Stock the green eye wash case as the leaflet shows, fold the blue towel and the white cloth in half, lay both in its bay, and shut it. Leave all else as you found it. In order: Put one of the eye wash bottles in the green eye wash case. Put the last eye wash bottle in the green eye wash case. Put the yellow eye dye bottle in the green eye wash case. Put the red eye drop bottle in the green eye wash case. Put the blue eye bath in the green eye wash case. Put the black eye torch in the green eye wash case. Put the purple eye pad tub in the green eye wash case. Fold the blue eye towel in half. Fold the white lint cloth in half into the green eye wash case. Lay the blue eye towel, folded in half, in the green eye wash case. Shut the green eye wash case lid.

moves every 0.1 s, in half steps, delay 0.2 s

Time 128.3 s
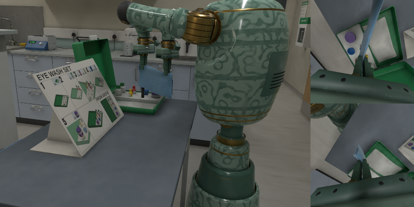C517 R514557562501600500423501436005e558487619 L485556598500600499424500436005e471486529

hold
hold
hold
hold
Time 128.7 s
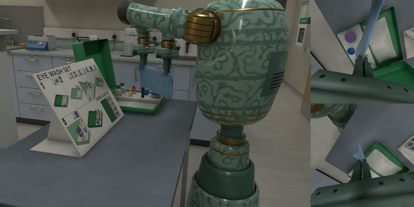C517 R514557562501600500423501436005e558487619 L485556598500600499424500436005e471486529

R495498509501492503500 L485498499501492503500
R489498522503482503500 L468498502505482504500
R479498537506470506500 L442498502506470506500
R468498553509458509500 L422498501509458509500
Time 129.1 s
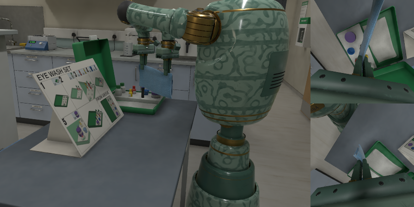C517 R514557563499600501426500433005e558486619 L483556598499600500426500432005e470486528

R460496565508450513500 L409496501510450514500
R455496572508448513500 L406496498510446516500
R450500574508446515500 L408498497507446517500
R449510572506448515500 L416510493505448516500
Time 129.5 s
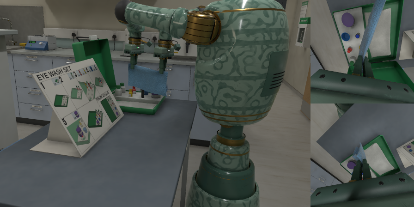C517 R506556575491599505450500413005e562483623 L467556599491600505451500413005e468486525

R463544542504464512500 L441546487504464512500
R477578511502480507500 L465580478502480507500
R487588475501492503500 L480586464501492504500
R490582454 L486576453
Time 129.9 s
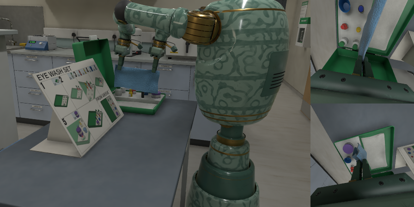C517 R497563587481598504479500402005e563489626 L452562597481598504480500402005e467490525

R490574442 L489570444e479526461
R489570439 L490570442e482522460
R490568440 L488568441
R490568440 L488566441
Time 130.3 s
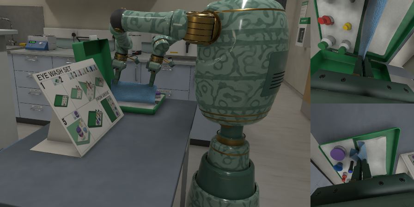C517 R494579577480598504481500402005e556499618 L449579587480598504482500402005e463496518

R489558439 L488554441
R490544440e478544451 L489542444
R494528449 L490526453499500502500
R496516463500500500511 L492514466498500499511
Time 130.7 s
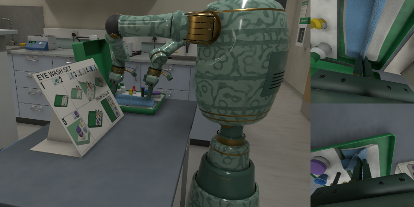C517 R491592566480598504481500402005e551509607 L446591575480598504482501402005e460501509

R497504478 L496504482
R500500487500500500513 L499498491500500500513
R501496492 L500494494
R501492492500500500504 L499490496500500500504
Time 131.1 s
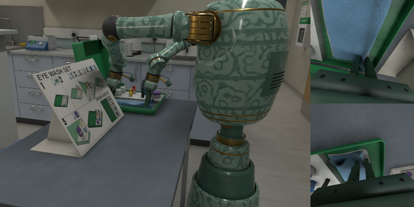C517 R490595559480598504481501402027e549511603 L445595569481598504481500402028e459502505

R500484494 L499484496
R500474494 L499474496
R499456496 L501456496
R499440497500500500504 L501440498500500500504
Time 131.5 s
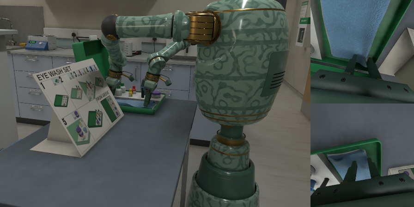C517 R490593558481598504482501402032e548509603 L445592568481598504481500402032e459500503

R501434498 L500434500
R501438498 L502440501
R502462501 L501462498
R500486500 L501486498
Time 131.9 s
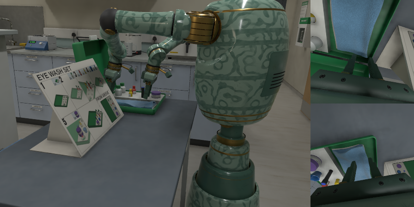C517 R490581557480598504482501402036e548501604 L444580567480598504481500402036e458493500

hold
hold
L502498501
hold
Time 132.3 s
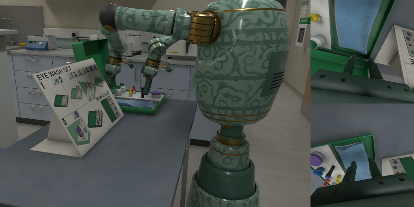C517 R490578557481598504482501402036e548499604 L444577567481598504481500402036e458492499

L502498501
R502500501 L503498503
hold
hold
hold
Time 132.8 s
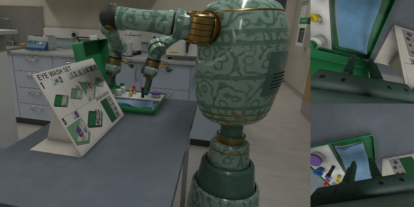C517 R490578557481598504482501402036e548499605 L445577568481598504481500402036e458492500

R512498515498502499500 L496482507501500503504
R525498532499504497500 L491462516502500507513
R541496556499506497500 L484436528503500511500e508460515
R552494572499508496500 L479416537502500513509e511454518
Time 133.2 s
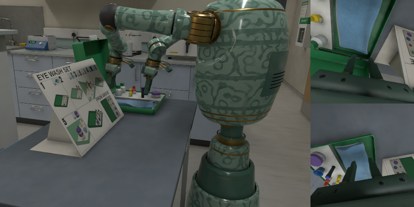C517 R491578559481598504481500402036e550499608 L444575568480598504481501402049e459490500

R561492583498508493500 L475402544502502513500e513452523
R564494587498508493500 L473398544503502516510
R566494587498510493500e563492571 L473396544503500516500
R568492588498510493500 L473396544503500516510
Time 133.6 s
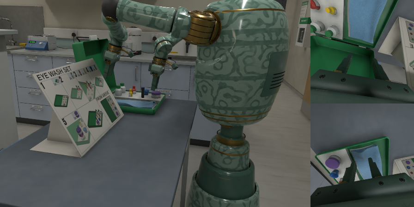C517 R502577575485599504476500403036e560496623 L439557576470595506480500402068e461481505

R567494590499510491500 L474396546503500516500
R565494589499508491500 L473398544503502518510
R565494589498508493500 L473396544503502518500
R566494587498510493500 L473398544503500516508
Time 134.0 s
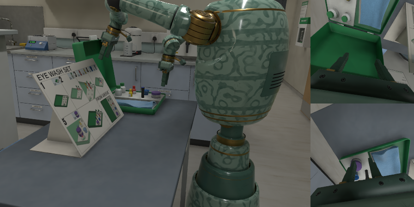C517 R516576594490599503469500405036e575493637 L433535586460591508480500402088e466472511

R563494584498510493500 L475402542503500516500
R556494578498508493500 L477406539503502516504
R546496559499506496500 L482428530504502512500
R533496540499504496500 L487450521503500509500
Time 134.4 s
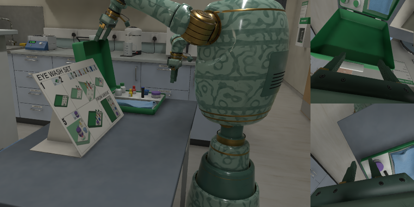C517 R529575612494600502463500407036e592491645 L427514595449586510479500402100e471467519

R516496520 L491474508
L497490501
hold
hold
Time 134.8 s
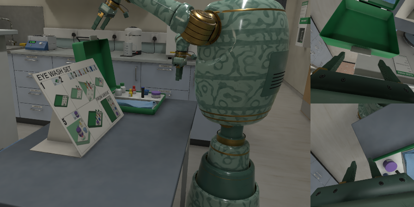C517 R534574620497600501461500408036e597490647 L425505599445583512479500402100e474466523

hold
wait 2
L499500497
hold
hold
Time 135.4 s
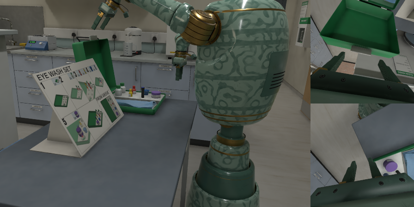C517 R534574620497600502461500408036e597490647 L425505599445582512479500402100e474466522

hold
L493512502
L485526508500500500496
R500500500 L475544511
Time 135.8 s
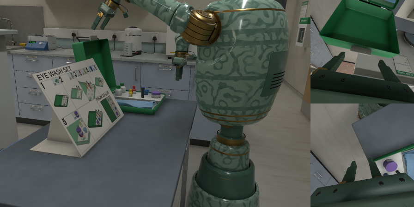C517 R534574620497600502461500408036e597490647 L424506599445582512479500402100e474467523

L470552513
L472546510
L479534506
L491516503
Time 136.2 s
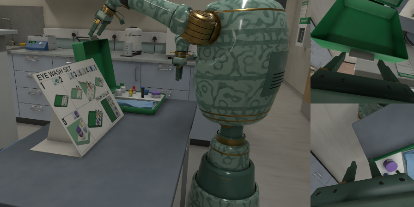C517 R534574620497600502461500408036e597490647 L418516602445583512479500402096e473474527

hold
hold
L501500498500500500481
hold
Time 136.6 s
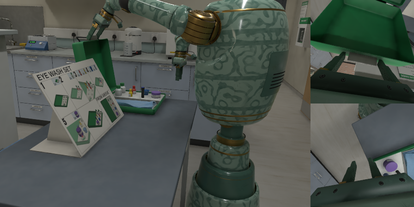C517 R534574620497600502461500408036e597490647 L417518602445583512479500402096e473475528

hold
hold
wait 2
L511496497
L523494495499500497500e502482488
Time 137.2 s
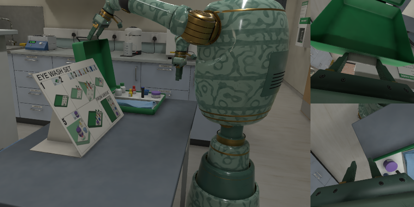C517 R534574620497600502461500408036e597490647 L417518602445583512479500402080e473476528

L540492492497500495500
L558490490498500493500
L581490485497500491500
L599492482496502486500
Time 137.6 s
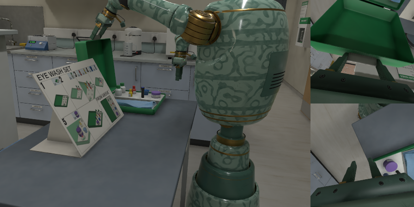C517 R534574620497600502461500408036e597490647 L424517600447584512479500402080e472471524

L612500480497502484500
L616506480497502484500
L616516480497500484500e513466487
L613524483497500484500
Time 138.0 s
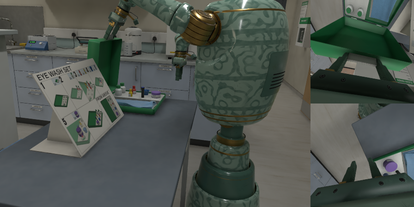C517 R534574620497600502461500408036e597490647 L446517595454588510478500402080e472464518

L611532482497500484500
L607540483497500484500
L605550482497500482500
L602558483497500482507
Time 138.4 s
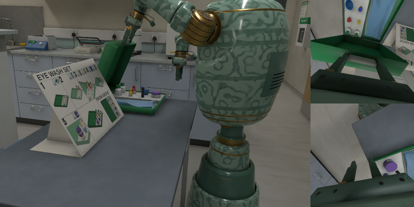C517 R534574620497600502461500408036e597490647 L468524590463593507478499402080e475459517

L597566486499498485500
L593572487499498485500
L586578489499498485500
L579584490499498483500
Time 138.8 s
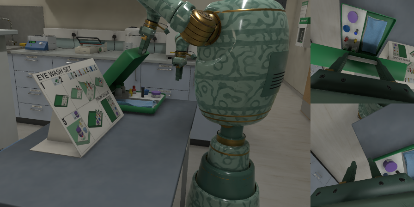C517 R534574619497600502461500408036e597490647 L488537586472596505478498402080e476460521

L570590492499500483500
L563594494499500483500
L554602495499502485500
L548604495499502485500
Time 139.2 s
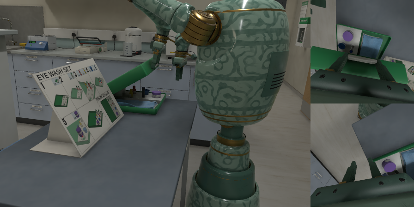C517 R535574619497600502461500408036e597490647 L503556582483599502480499402080e476469528

L537604496499504485500
L528598497500504487500
L518586497501502490500e492574512
L511568499501502490500e491564503
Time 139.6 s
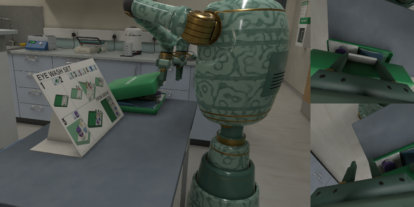C517 R534574620497600502461500408036e597490647 L512577581493600500480498402080e476483535

L506548500e491546497
L504528499501502496500
L502514501
hold
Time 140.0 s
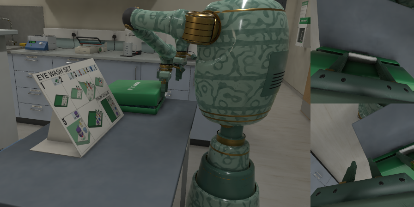C517 R534574620497600502461500408036e597490647 L514588581497600499480499402080e475493536

hold
hold
L500504500501502498504
L500508500
L502514501
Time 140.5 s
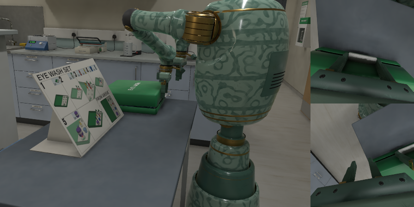C517 R534574620497600502461500408036e597490647 L514588581497600500480499402080e475494536

L502516501
L502516501
L500508500
L500498500500500500500
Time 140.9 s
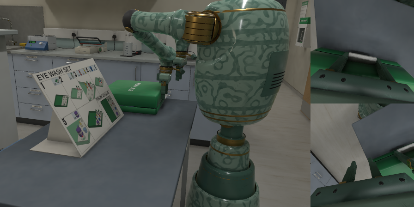C517 R534574620497600502461500408036e597490647 L514591581498600499480499402080e475496537

L500498500502502501500
hold
hold
hold
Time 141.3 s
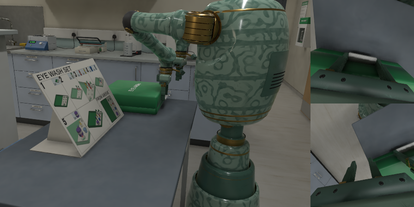C517 R534574620497600502461500408036e597490647 L514591581498600499480499402080e475496537

hold
L499498502500502500514
L499498502503504499500
hold
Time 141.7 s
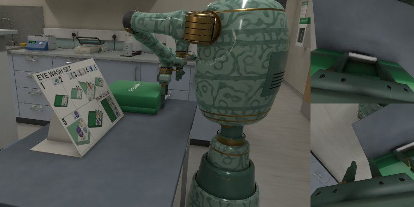C517 R534574620497600502461500408036e597490647 L514591581498600500480499402080e475496537

hold
hold
L500500500500502500500
L500498500
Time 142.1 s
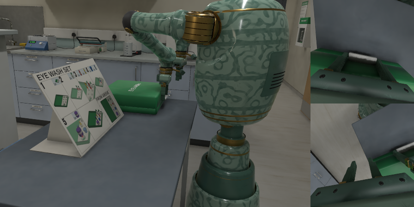C517 R534574620497600502461500408036e597490647 L514591581498600500479500402094e475496536

L503488499
L507472498
L514450496
L520434496
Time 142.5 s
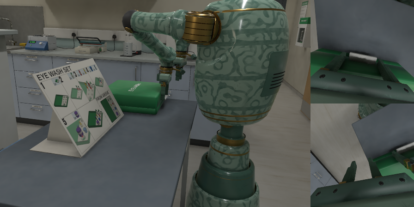C517 R534574620497600502461500408036e597490647 L515588581498600500479500402094e475494536

L530424493
L541418490501500498500
L552418490
L555426487
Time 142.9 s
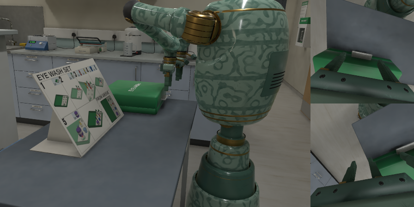C517 R534574620497600502461500408036e597490647 L521573580498600501479500402094e476482536

L551434487
L544442489501500498500
L534460492
L521476494
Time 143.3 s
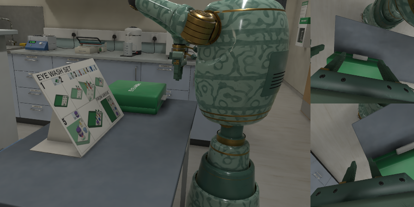C517 R534574620497600502461500408036e597490647 L531559577498600501479501402094e482470536

L509488497
hold
hold
hold
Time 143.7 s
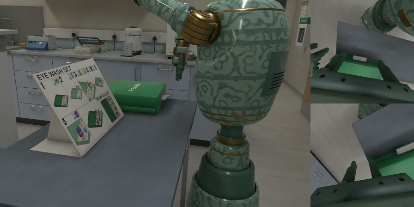C517 R534574620497600502461500408036e597490647 L534555576499600501479501402094e483468536

hold
hold
hold
hold
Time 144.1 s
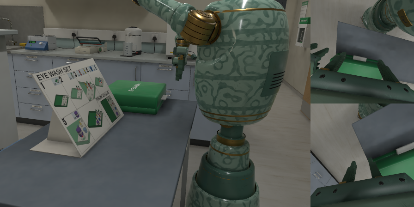C517 R534574620497600502461500408036e597490647 L534555576499600501479501402094e483468536

hold
hold
hold
hold
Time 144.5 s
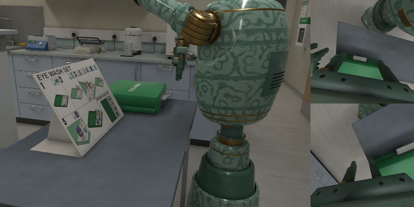C517 R534574620497600502461500408036e597490647 L534555576499600501479501402094e483468536

done
